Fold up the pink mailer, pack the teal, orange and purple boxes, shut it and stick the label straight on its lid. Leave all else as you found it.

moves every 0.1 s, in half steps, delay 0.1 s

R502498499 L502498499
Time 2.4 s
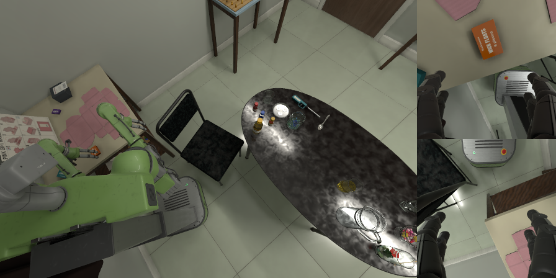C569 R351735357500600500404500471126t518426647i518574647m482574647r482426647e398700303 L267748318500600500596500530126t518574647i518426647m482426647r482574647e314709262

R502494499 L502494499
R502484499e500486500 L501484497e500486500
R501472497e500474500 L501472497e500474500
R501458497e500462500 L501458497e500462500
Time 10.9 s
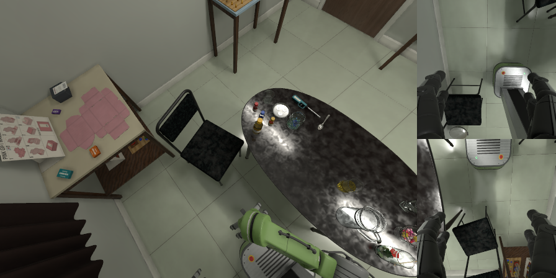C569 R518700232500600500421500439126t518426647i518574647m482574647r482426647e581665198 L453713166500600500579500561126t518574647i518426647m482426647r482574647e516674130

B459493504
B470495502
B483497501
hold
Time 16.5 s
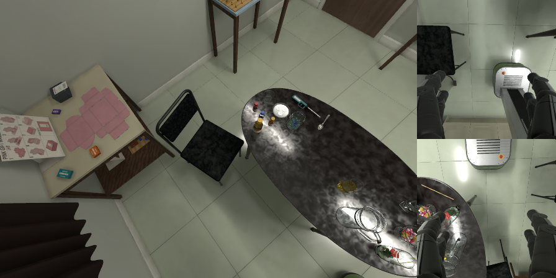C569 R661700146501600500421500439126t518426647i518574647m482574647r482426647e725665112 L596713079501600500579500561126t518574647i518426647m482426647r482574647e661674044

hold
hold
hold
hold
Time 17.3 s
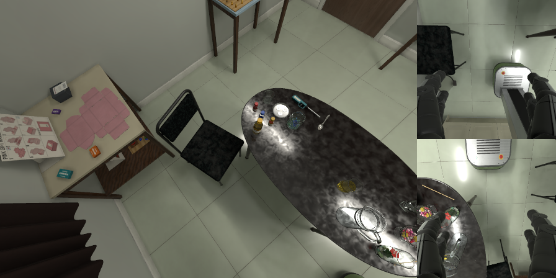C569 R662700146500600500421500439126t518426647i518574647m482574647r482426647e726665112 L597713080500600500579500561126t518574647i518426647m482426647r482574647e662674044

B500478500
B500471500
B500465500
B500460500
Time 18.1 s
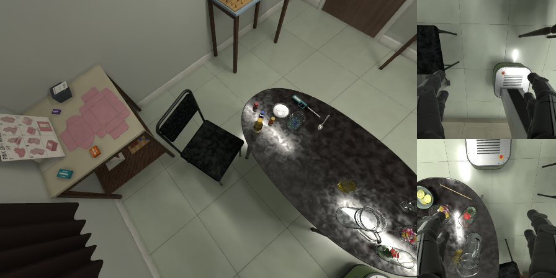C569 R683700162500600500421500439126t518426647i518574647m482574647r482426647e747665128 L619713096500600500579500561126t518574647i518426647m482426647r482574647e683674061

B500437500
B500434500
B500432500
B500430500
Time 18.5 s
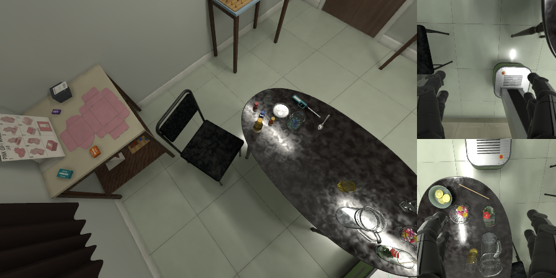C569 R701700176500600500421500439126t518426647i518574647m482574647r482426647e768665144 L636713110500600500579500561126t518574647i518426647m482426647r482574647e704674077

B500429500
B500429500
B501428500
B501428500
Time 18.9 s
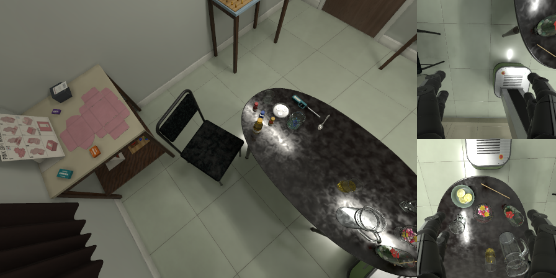C569 R727700196500600500421500439126t518426647i518574647m482574647r482426647e791665162 L663713130500600500579500561126t518574647i518426647m482426647r482574647e727674095

B500430500
B500432500
B500434500
B500437500
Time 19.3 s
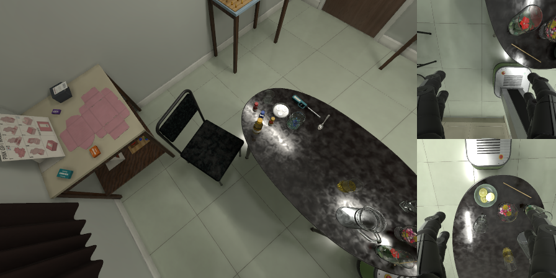C569 R748700213500600500421500439126t518426647i518574647m482574647r482426647e814665181 L683713146500600500579500561126t518574647i518426647m482426647r482574647e750674113

B500440500
B500445500
B500449500
B500454500
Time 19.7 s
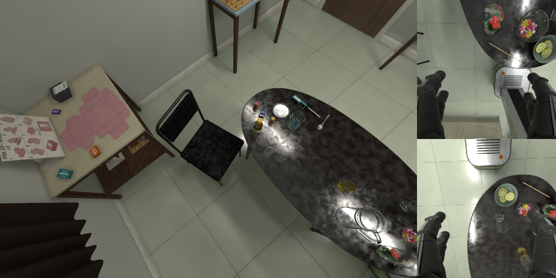C569 R771700230500600500421500439126t518426647i518574647m482574647r482426647e834665196 L706713164500600500579500561126t518574647i518426647m482426647r482574647e770674128

B500459500
B500465500
B500471500
B500477500
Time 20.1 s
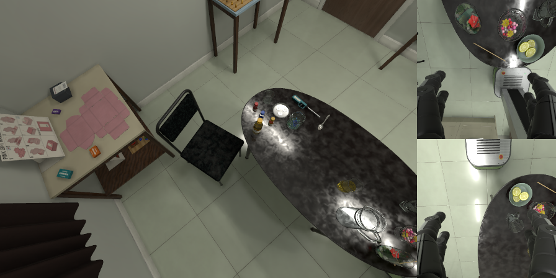C569 R785700241500600500421500439126t518426647i518574647m482574647r482426647e848665207 L720713175500600500579500561126t518574647i518426647m482426647r482574647e784674139

B500484500
B500491500
B501496500
B505494500
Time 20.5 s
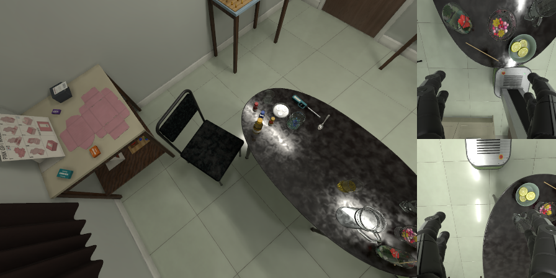C569 R790700246500600500421500439126t518426647i518574647m482574647r482426647e853665211 L726713180500600500579500561126t518574647i518426647m482426647r482574647e789674143

B512485500
B520474500
B527465500
B533458500
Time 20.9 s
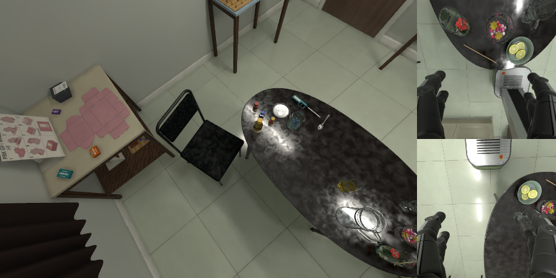C569 R791699250501600501421501439126t518426647i518574647m482574647r482426647e855665218 L726713184501600501579499561126t518574647i518426647m482426647r482574647e791674150

B537452500
B540449500
B541447500
B541448499
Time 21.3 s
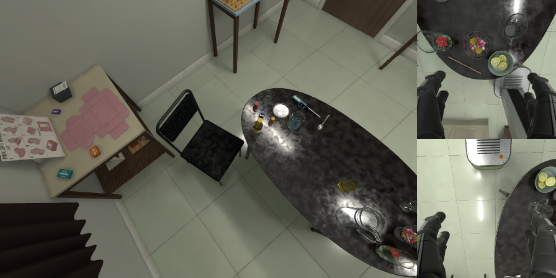C569 R798700276500600500421500439126t518426647i518574647m482574647r482426647e861665242 L733713210500600500579500561126t518574647i518426647m482426647r482574647e797674174

B540449499
B537453500
B532459500
B526467500
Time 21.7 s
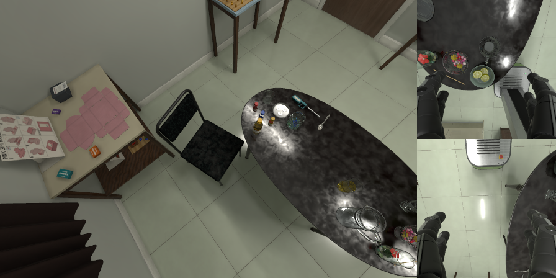C569 R804700302500600500421500439126t518426647i518574647m482574647r482426647e868665268 L740713236500600500579500561126t518574647i518426647m482426647r482574647e804674200

B520475499
B512484500
hold
hold
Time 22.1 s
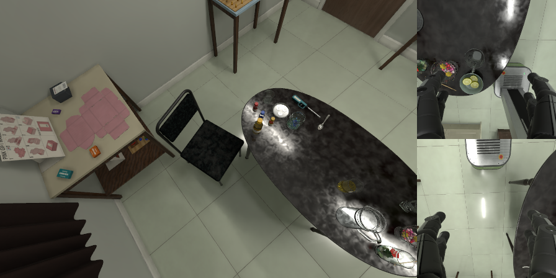C569 R808700316500600499421500439126t518426647i518574647m482574647r482426647e872665282 L744713250500600499579500561126t518574647i518426647m482426647r482574647e808674214

hold
hold
hold
hold
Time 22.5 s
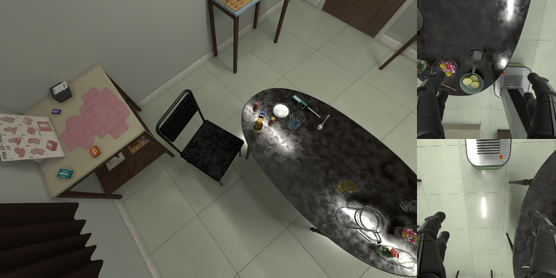C569 R808700315500600500421500439126t518426647i518574647m482574647r482426647e872665282 L743713249500600500579500561126t518574647i518426647m482426647r482574647e807674214

hold
hold
hold
hold
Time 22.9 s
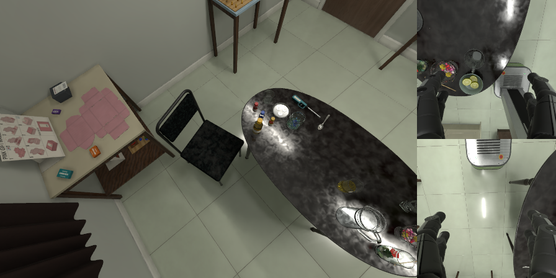C569 R808700316500600500421500439126t518426647i518574647m482574647r482426647e871665282 L743713250500600500579500561126t518574647i518426647m482426647r482574647e807674214

hold
B502498500
B509492500
B518483500
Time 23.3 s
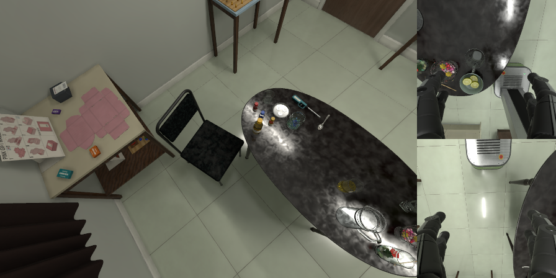C569 R808700316500600500421500439126t518426647i518574647m482574647r482426647e871665282 L743713250500600500579500561126t518574647i518426647m482426647r482574647e807674214

B528475500
B535468500
B542462501
B546457501
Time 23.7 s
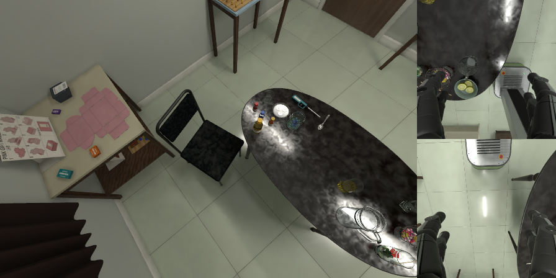C569 R809700329500600500421500439126t518426647i518574647m482574647r482426647e873665296 L745713263500600500579500561126t518574647i518426647m482426647r482574647e809674228

B549455501
B550454500
B549455500
B547457500
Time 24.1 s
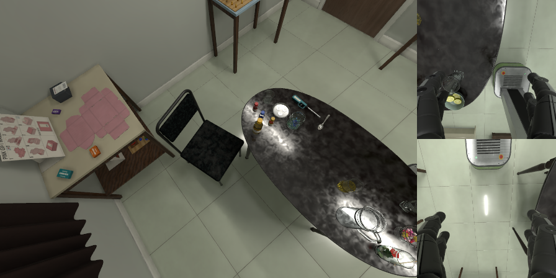C569 R811700354500600500421500439126t518426647i518574647m482574647r482426647e875665323 L746713287500600500579500561126t518574647i518426647m482426647r482574647e811674255

B543461501
B537466501
B530472500
B522480500
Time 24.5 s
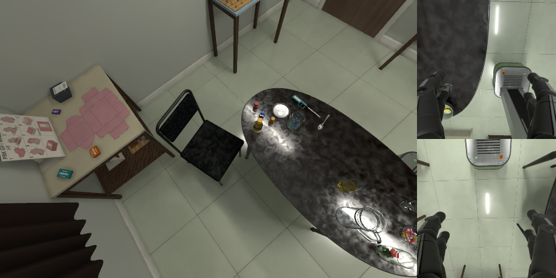C569 R813700382500600500421500439126t518426647i518574647m482574647r482426647e877665347 L749713316500600499579500561126t518574647i518426647m482426647r482574647e813674280

B513488500
hold
B502500500
B505501500
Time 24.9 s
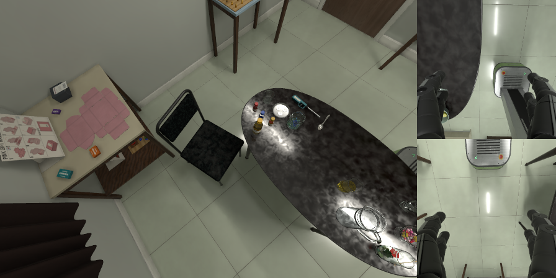C569 R814700391500600499421500439126t518426647i518574647m482574647r482426647e878665356 L750713325500600499579500561126t518574647i518426647m482426647r482574647e814674288

B509500501
B512499501
B516498501
B519498500
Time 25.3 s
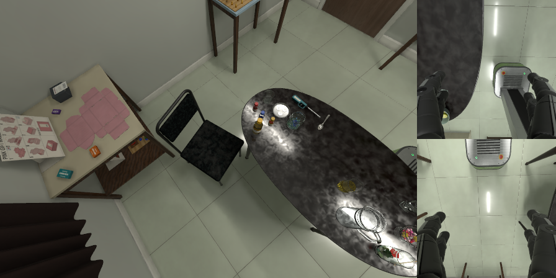C569 R812700391500600500421500438126t518426647i518574647m482574647r482426647e875665359 L747713325500600500579500562126t518574647i518426647m482426647r482574647e811674290

B522498501
B524499501
B528499502
B531498502
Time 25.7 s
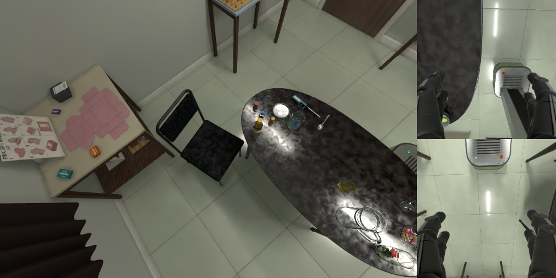C569 R807700400500600500421500438126t518426647i518574647m482574647r482426647e870665366 L743713333500600500579500562126t518574647i518426647m482426647r482574647e807674298

B533498502
B536498501
B539498501
B542497502
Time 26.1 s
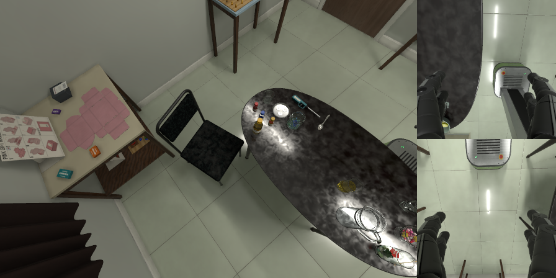C569 R799700409500600500422500438126t518426647i518574647m482574647r482426647e862665377 L736713342500600500578500562126t518574647i518426647m482426647r482574647e799674309

B543497502
B546497502
B548497502
B551497503
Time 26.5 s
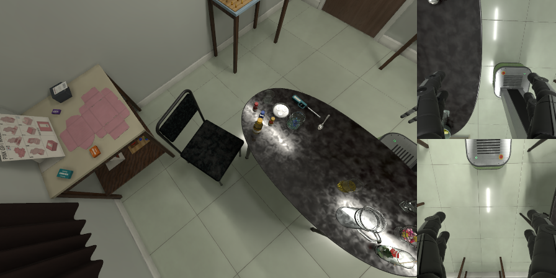C569 R788700425500600500422500437126t518426647i518574647m482574647r482426647e851665392 L724713358500600500578500563126t518574647i518426647m482426647r482574647e789674323

B553497503
B554497503
B556497503
B558496503
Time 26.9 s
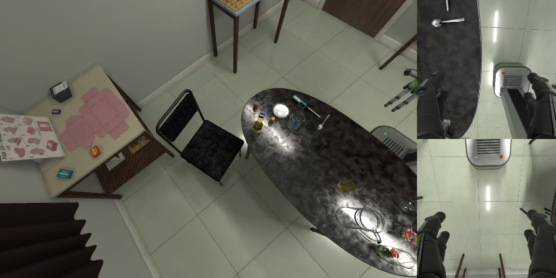C569 R774700442500600500423500437126t518426647i518574647m482574647r482426647e838665410 L711713374500600500578500563126t518574647i518426647m482426647r482574647e776674340

B559496503
B560496503
B561497503
B562496503
